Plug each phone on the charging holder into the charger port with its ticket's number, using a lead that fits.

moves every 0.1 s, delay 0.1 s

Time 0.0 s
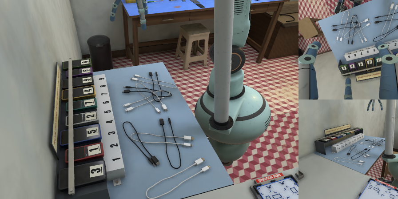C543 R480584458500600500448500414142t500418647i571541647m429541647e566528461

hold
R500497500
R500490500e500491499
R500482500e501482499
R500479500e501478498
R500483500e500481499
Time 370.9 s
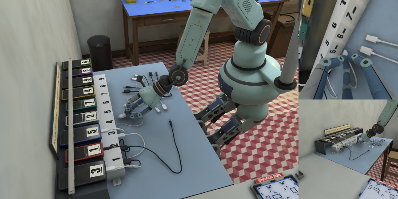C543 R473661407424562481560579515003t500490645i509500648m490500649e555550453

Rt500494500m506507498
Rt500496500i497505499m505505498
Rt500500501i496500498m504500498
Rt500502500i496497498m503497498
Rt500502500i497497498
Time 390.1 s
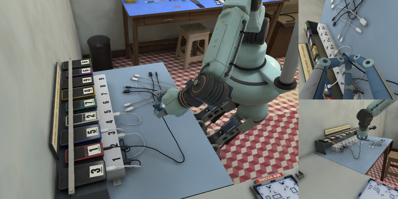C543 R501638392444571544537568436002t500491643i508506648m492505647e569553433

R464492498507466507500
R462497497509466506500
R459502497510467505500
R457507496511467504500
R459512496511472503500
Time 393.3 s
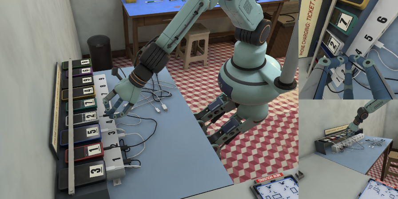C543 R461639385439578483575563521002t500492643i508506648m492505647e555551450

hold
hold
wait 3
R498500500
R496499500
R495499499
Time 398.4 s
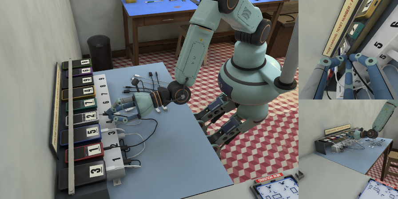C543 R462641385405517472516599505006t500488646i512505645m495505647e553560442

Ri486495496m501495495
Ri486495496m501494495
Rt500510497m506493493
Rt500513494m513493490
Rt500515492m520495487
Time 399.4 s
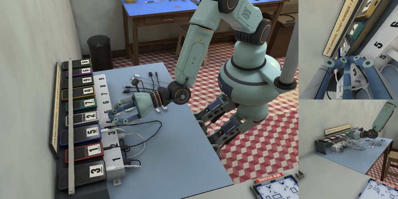C543 R462641385405517472516599505000t500496645i505506646m490501646e553560442

R505501502497500497500t500487501i509503500m495507501
R509503503494500495500
R509506501493500495500m496506501
R506510499493499494500t500496501m498503501
R504512498493499494500
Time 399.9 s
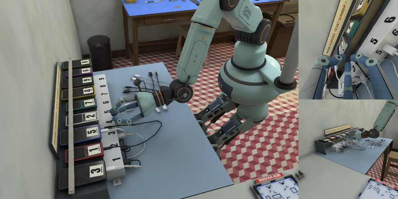C543 R464642386406520471521598498016t500484646i513508646m486507646e554558443

R504512498493500495500
R505512498493500494500
R505512498493500494500
hold
R501503500
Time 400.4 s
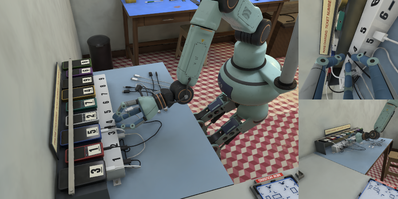C543 R467649385409526467532594486018t500483647i514509646m486508647e553559442

hold
hold
hold
R501504500499499500500
R502508499
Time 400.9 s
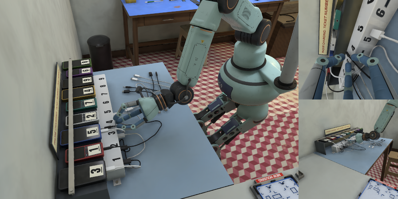C543 R467650385409526467533593485018t500483647i514509646m486508647e553560442

R502509499
R502508498
R502506499
R502504499
hold
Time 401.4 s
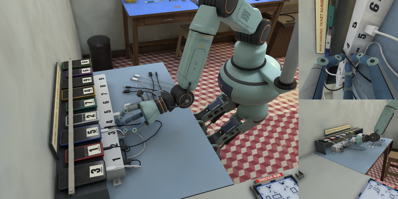C543 R468654384410526466533593484018t500483647i514509646m486508647e552562441

R500501500
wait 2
Rt500506501i496497500m505497500
Ri494496499m507496498
Rt500507500i494496499m508496498
Rt500505499i493495497m508495496
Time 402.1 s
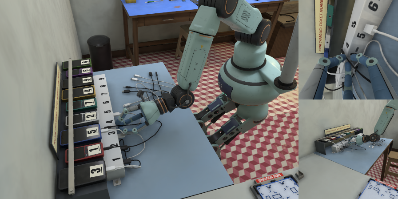C543 R468654384410526466533593484011t500487648i512507646m489506647e552563441

Ri493496497m507496497
hold
Rm505498498
hold
hold
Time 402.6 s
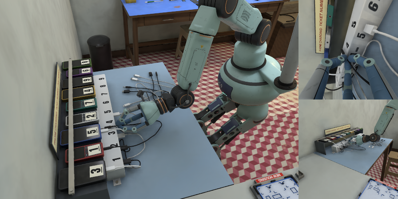C543 R468654384410526466533593485003t500489648i508503645m493503645e552563441

R502500500
R504500501
R507499502
R508499503
R508500503
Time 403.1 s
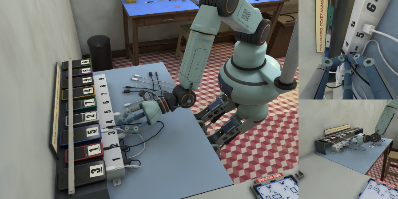C543 R471654385410526466533593484002t500489648i508503645m493503645e552562441

R506500502
hold
R501500500
hold
hold
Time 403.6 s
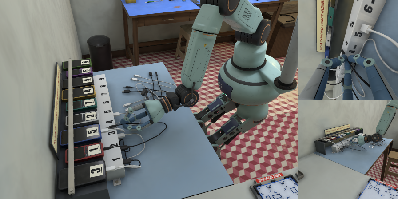C543 R473654386410526466533593485002t500489648i508503645m493503645e553561441

hold
Rt500496499i505504501m495505501
hold
Rt500496499m494504501
Ri503502501
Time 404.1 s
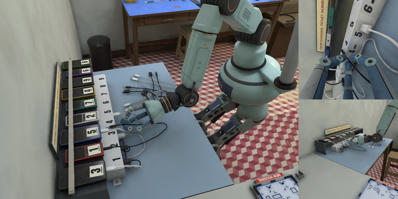C543 R473654386410526466533593485010t500486647i511506646m489506646e553561441

hold
hold
hold
hold
hold
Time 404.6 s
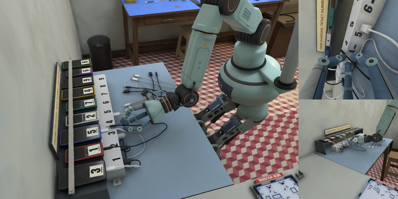C543 R473654386410526466533593485015t500485646i513507647m487507646e553561441

R497499499500499502500
R494499498499498503500
R492500498499498503500
R492500498499498503500
R492499498499498503500
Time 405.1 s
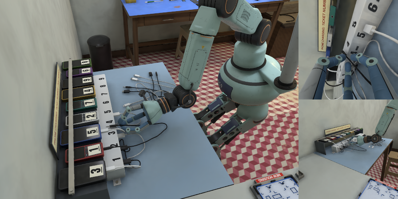C543 R470653385410522463530594484015t500485646i513507647m487507646e552563441

R493499498499498503500
hold
R499500499
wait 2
Rt500507500i494497499m506497499
Ri493496497m507496498
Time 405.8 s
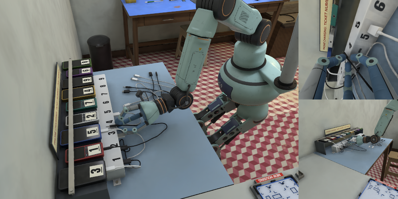C543 R468653384410519461527595484015t500485646i513507647m487507646e550565441

Ri492496497m507496498
Rt500503500i493496497m507496497
Rt500504500
Rt500506499m508496497
Rt500507498m509497496
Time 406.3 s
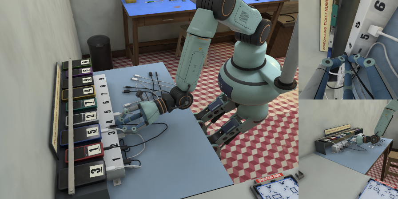C543 R468653384410519461527595484002t500490647i508504645m492504645e550565441

Rt500508496m511496494
Rt500508495
Rt500508494m511496494
Rt500507494
hold
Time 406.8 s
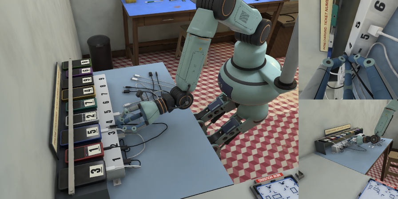C543 R468653384410519461527595484002t500491647i508505646m493504646e550565441

hold
R500499500
R500497500
R500495500
R500494500
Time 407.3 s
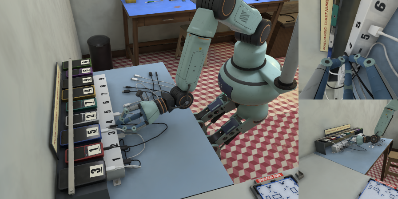C543 R468652384410519461527595484001t500493645i508504646m493504646e550564441

R500495500t500499503i491496496m506496496
R500495500t500500502i490495494m509494494
Rt500501502
Rt500499502i489496494m509495494
Rt500499502i489497494m506497496
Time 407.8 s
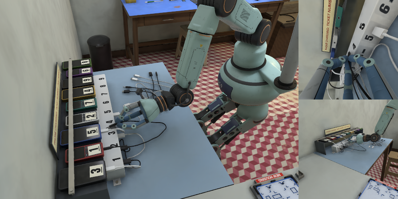C543 R468650384410519461527595484000t500493647i508504646m493504646e551562442

Rt500498502i488498494m505497497
hold
Rt500502497i493497496m507498496
R500499500t500499498i489496494m511497494
R500496500t500497498i489497494m512498494
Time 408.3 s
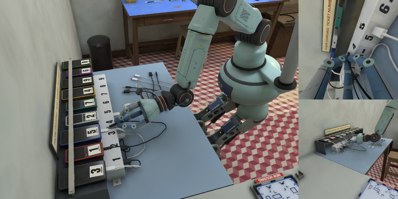C543 R468650384410519461527595484002t500490649i508503645m492503645e551562442

R500492501501500501500t500500497i488498494m512499494
R500490502501501506500t500503497i487500494m513501494
R499490503502503511500t500504499i487501493m514501493
R498492503503504514500
R498492504503504515500
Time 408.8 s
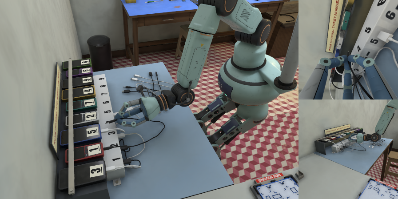C543 R468646385408512463519597485001t500491645i508504645m493503645e551562441

R498491504502503514500
R498491504502503513500
R498494502501502509500
hold
R500500500
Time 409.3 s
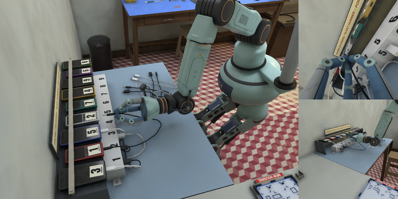C543 R467641387405492469495599488001t500492646i508505645m493504645e549569438

hold
hold
hold
R498499499501500498500
R495497499501499496500
R494496498501498495500
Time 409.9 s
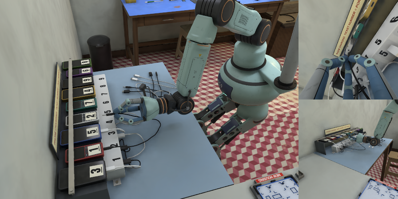C543 R466641387405493469496599489001t500492646i508505645m493504645e549568438

R495497498501498496500
R497499499501499497500
hold
hold
hold
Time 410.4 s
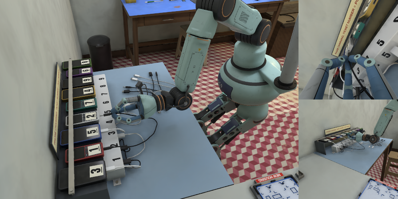C543 R464640386406498467502599490001t500492646i508505645m493504645e550565440

hold
R500499499
R499499499
R498500499
R497501499
R496500499
R496500499
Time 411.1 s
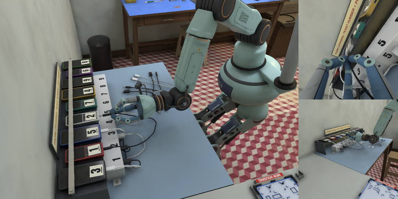C543 R463640385406498467502599490001t500492646i508505645m493504645e550565440

R497500499
R497500499
R497500500
hold
hold
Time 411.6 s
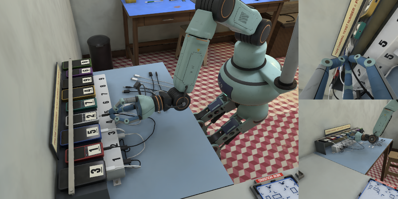C543 R463640385406498467502600490001t500492646i508505645m493504645e549566440

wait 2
R496500499t500500502i489493495m508495496
R495500499i486491494m512492494
R494501499t500501502m515490491
R493501499t500504500i483494491m518493490
Rt500508497i479496488m521496488
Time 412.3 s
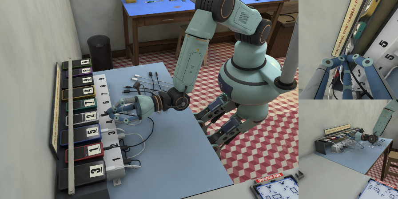C543 R462640385406498466502600490002t500488649i507500645m492500645e549566440

R494500499t500512494i476498486m524499486
hold
hold
Rt500505495i492501495m509502496
Rt500506493i489501493m513503494
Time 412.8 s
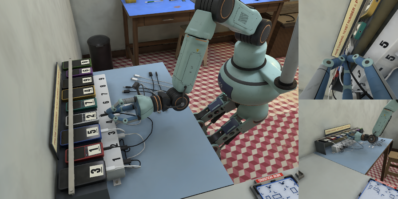C543 R462640385406498467502599490000t500490649i507501645m493500645e549566440

Rt500508491i486501491m517503491
Rt500509492i481499489m521501489
Rt500509495i478497488m522500489
Rt500507500i479498489
R496501500
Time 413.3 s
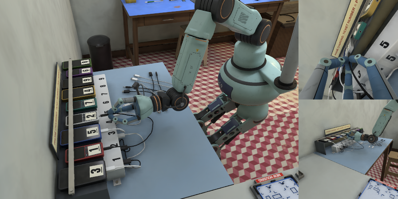C543 R461640385406498467502599490000t500494642i508505644m494505644e549566440

R495502500
R494502499
R492502499t500492504i492493497m507490496
R490502498t500488506m510486493
R489501498t500487506m512483491
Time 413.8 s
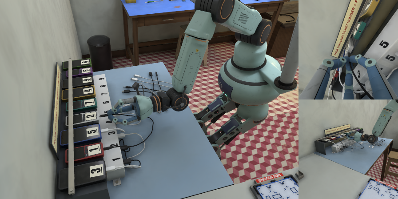C543 R461640385406498466502600490000t500494645i508506645m494506645e548567440

Ri492498498m514488490
R491499499t500503499m517493490
R492498499t500513493m520499489
hold
Rt500516492m507510499
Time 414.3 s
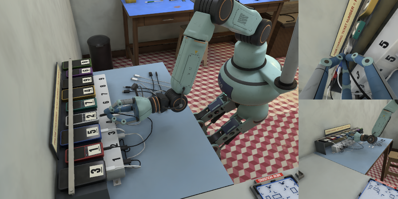C543 R460641385406498466502600490006t500484650i509497643m494496643e548568440

Rt500519490m509513498
Rt500522488m511513497
Rt500522488m515510495
Rm517502494
Rt500514493m512488494
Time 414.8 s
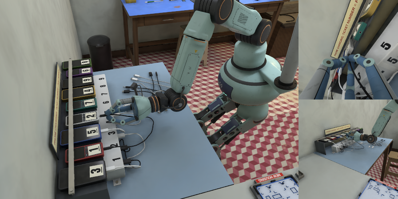C543 R459640385406498467501599490001t500496645i508504646m500513643e548568440

Rt500492504m493487502
Rt500485506m491488501
Rt500481506
hold
Rt500501500m493489501
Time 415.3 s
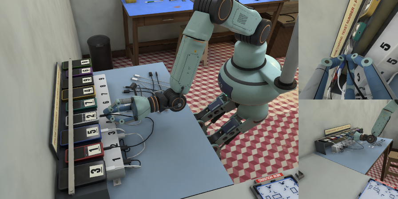C543 R459641385406498467502599490004t500485649i507496644m501507642e548568440

Rt500510497m491485501
Rt500511497m491485502
R498498497t500508497m491485502
R497497497m491485502
R495497497m490485502
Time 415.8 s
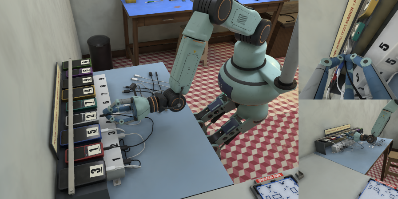C543 R458641385406499467502600490002t500486649i506495644m500504643e548568440

R494497497
Rm489486501
R496497496m490486499
Rt500508497m492485496
Rm493485495
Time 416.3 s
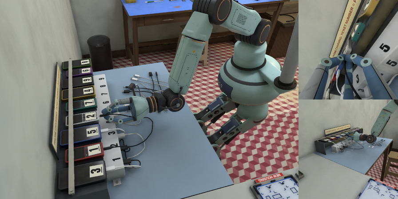C543 R457641385406499467502600490001t500486649i506496644m497504645e547568441

Rt500509496m495484493
Rt500513494m497483494
Rt500517491m500481494
Rt500520489m502480496
Rt500517490i502507502m498486500
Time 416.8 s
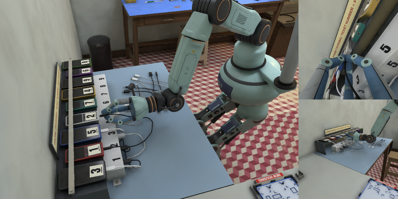C543 R457641385406499467502600490000t500488648i506498644m497505642e547569441

Rt500496495i509511503m485500502
Rt500489496i508510502m488501499
Rt500489496m488501499
Rt500483500m488501498
Rt500496503m492505501
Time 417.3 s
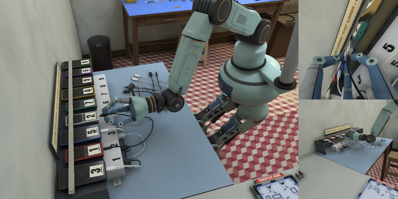C543 R457640384406498467502600490019t500479643i514508647m487506642e547568440

Rt500503504m498504504
Rt500509502m503501504
Rt500507500m504499503
Rt500504500
hold
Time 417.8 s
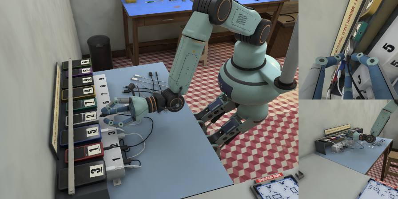C543 R457640384406498467502600490020t500481647i515508647m484509646e547568440

Rt500501500
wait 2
R502500501
R505500502
R506499502
R506499501
R506500501
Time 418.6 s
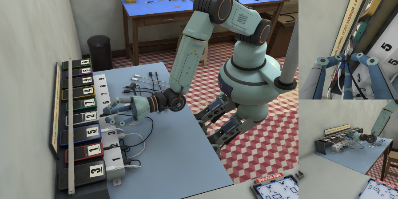C543 R459640385406498467502599490019t500483647i515508647m485509646e548568441

R506500502
R504500502
R502500501
hold
hold
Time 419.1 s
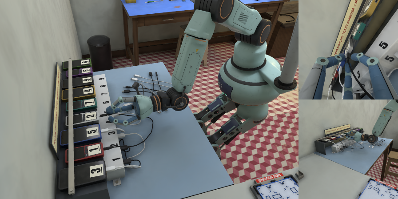C543 R461640385406498467502600490019t500483647i515508647m485509646e549566441

hold
Rt500511499i487493496m513493497
Ri486492495m514492495
hold
Rt500504499i491496495m510495495
Rt500506498i486494492m515492491
Rt500509497i481492488m518491489
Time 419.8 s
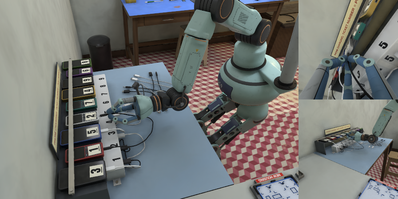C543 R461640385406498467502600490001t500491647i507503645m492504645e549566441

Rt500511496i480492486m519491487
Rt500513495i479492486m520491486
Rt500514493i479493486m520491486
Rt500514491m520491486
hold
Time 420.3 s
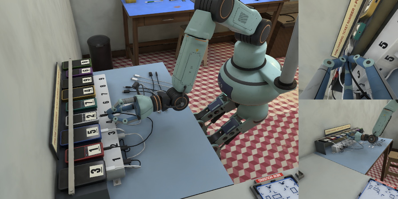C543 R461640385406498467502599490000t500493647i507504645m493504645e549566441

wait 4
R498500499
R496500499
R495500499
R494500499t500501499i492495495m509495495
R493500498t500502498i488493491m514492491
R492500498t500504497i483490487m518490487
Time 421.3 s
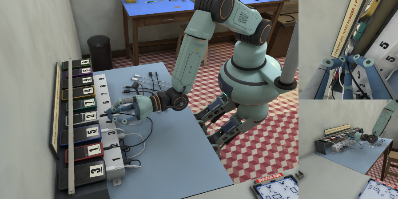C543 R461640385406498466502600490000t500492647i507503645m492504645e548567441

R491501498t500507496i481490485m519490486
R490500498t500509496i480492485m520491485
R489500498t500512496m520493485
R488500497
R488501497
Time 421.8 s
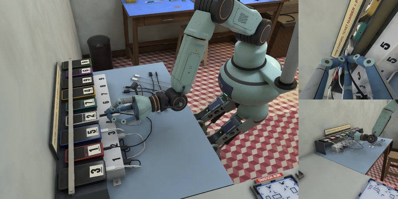C543 R460640385406498466502600490000t500492646i507503643m493504644e548567441

R491501498
hold
hold
R492500498
R494500499
R496500499t500503498i490496497m512495497
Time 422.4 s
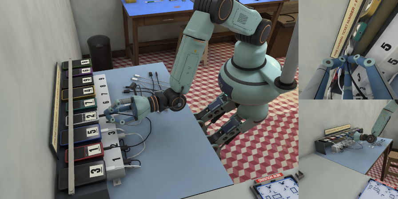C543 R459640385406498467502600490000t500492647i506503643m492504643e548568441

R497500499t500504497i487494496m512496498
R498499500t500507495i487495497m512497499
R498499500t500510494i485496495m514497497
R498499500t500513492i481495490m518496492
R498499500t500515492i478494486m522495487
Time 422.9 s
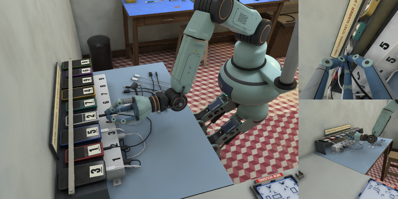C543 R460640385406498466502600490000t500491646i507503646m492503647e548567440

R498499499
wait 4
R499500500
R500500500
R501500500
hold
R501500500t500502500i493496494m520494488
Rt500503499i492495493m517495490
